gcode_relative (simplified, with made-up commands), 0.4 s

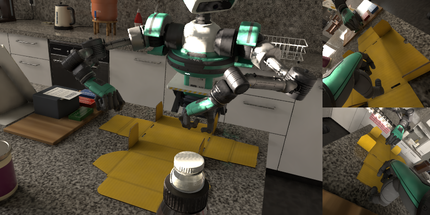R 513 -197 31, 0 17 -99, 1 98 17, 18, tips 17 24 107, 17 70 107, 6 44 75, -10 40 66, -22 39 60. L 520 119 33, 1 1 -100, 1 100 1, 18, tips 17 -24 106, 17 -70 107, 6 -44 75, -10 -40 66, -22 -39 60. Base. Camera 1342 289 474, -86 -31 -40, -36 93 5

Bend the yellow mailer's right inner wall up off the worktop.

T1 G91 G1 X0.6 Y0.3 Z-1.9 A0.0 B0.0 C0.0 S17.9
T2 G91 G1 X0.2 Y-0.1 Z-0.9 A0.0 B0.0 C0.0 S18.5
